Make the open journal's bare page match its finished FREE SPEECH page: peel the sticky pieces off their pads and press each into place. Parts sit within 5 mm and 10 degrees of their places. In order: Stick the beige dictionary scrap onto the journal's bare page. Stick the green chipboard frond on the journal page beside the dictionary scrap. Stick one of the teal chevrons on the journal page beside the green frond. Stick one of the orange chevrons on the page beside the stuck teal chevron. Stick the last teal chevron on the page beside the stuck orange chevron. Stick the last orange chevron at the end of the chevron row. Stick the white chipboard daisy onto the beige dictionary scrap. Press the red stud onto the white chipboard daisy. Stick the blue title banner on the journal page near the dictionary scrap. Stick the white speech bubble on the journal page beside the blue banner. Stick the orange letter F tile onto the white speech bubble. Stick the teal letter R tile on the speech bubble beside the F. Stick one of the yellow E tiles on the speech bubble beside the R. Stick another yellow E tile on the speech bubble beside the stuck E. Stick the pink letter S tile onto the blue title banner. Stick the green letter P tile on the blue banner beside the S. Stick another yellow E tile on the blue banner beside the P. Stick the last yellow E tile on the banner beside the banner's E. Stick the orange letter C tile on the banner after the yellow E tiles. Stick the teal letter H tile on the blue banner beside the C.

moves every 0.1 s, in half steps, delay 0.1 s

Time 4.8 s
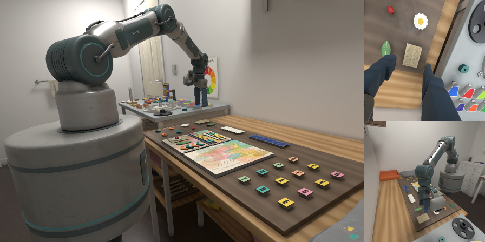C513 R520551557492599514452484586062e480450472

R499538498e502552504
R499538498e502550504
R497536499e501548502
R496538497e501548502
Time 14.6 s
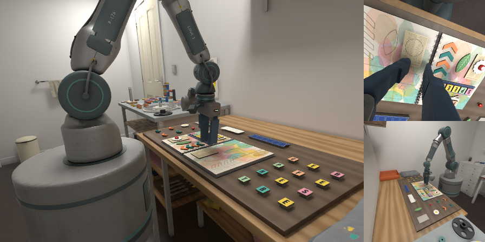C513 R519566443494599509452489587033e478422416

R518494616
R516496615505500502500
R516498615508500503500
R518498616508500503500
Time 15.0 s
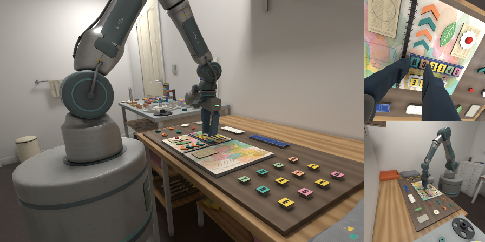C513 R522566464493599511452487587033e480426424

R518498616508500503500
R518500616508500503500
R518502614
R518502614507500501500
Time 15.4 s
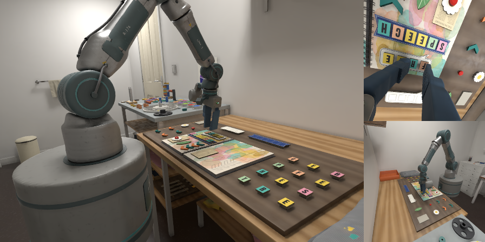C513 R526566487491598515452482586033e483433435

R518504616508500503500
R518504616508500503500
R519506613508500503500
R517508608
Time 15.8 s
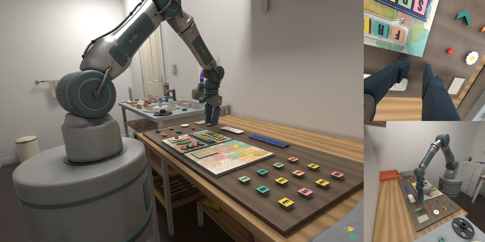C513 R530567511489598519452478585033e486443447

R515510591505502502500
R510508571507502501500
R507506546507500501500
R504502527505500502500
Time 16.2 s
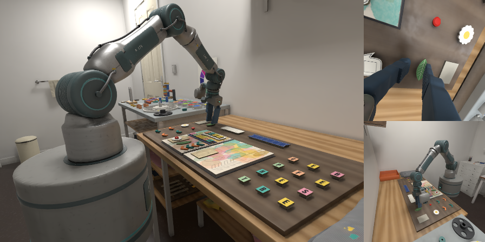C513 R533570530487597521453475585033e489455456

R503500512
hold
hold
hold
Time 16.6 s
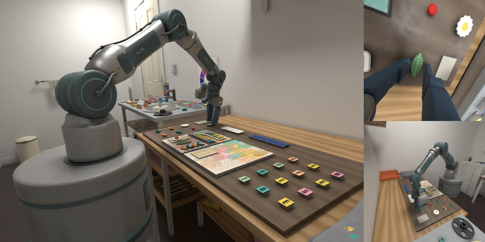C513 R534570534486596523453473584033e490458458

hold
hold
R498496496
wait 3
R496508497501500497500
R495518498
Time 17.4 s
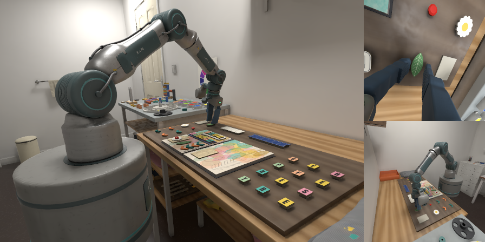C513 R534570534487596524453473584033e490458458

R495520498
R499516498500502500500
R500508496
R500502496
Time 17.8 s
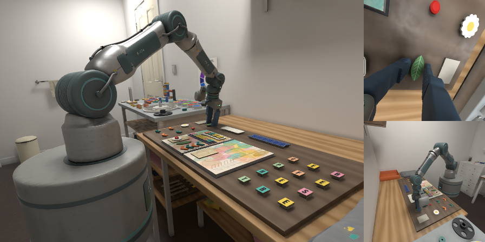C513 R534574534487596524454473584033e490459459

hold
hold
R499498498500500500490
hold
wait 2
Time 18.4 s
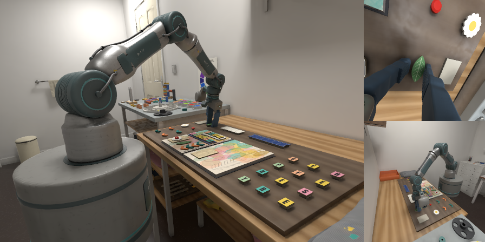C513 R534575534488596524454473585032e490459459

hold
hold
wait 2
R500494496
R502492490
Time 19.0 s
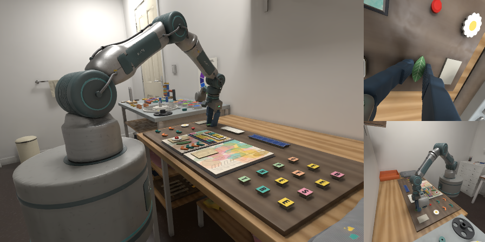C513 R534575534488596524454473585026e490459459

R500484487
R498478483499502498500
R495472467
R493472444497504499500
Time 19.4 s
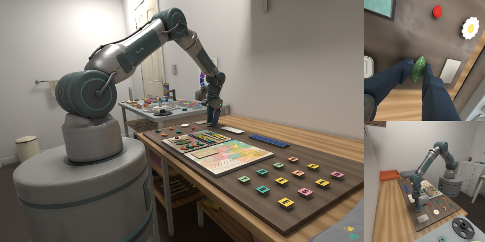C513 R534572531488596524454474585026e490457457

R490472416497504499500
R489476399496506500500
R487480391496506500500
R486484389496504500500
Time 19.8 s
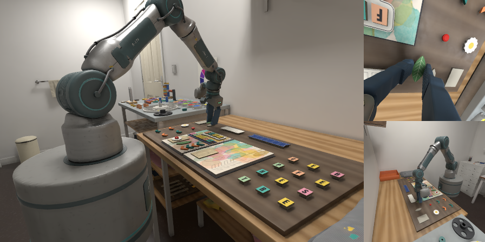C513 R532568514490597523457475587026e487446449

R486488389496504497500
R488490388495504498500
R486492389496504500500
R486492389496504500500
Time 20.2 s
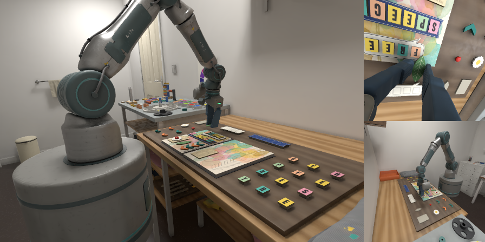C513 R529566492492597521460478589026e485435437

R487494386496506500500
R487496386
R488498388496504500500
R486500389495504498500
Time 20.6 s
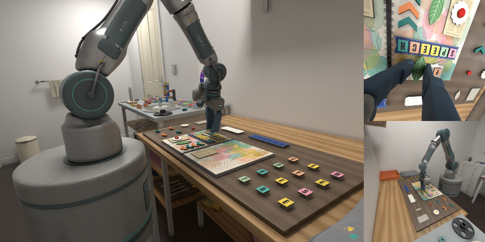C513 R527565469492598520462479590026e483428425

R486500389495506498500
R486500389
R488502388497504499500
R488504388495506498500
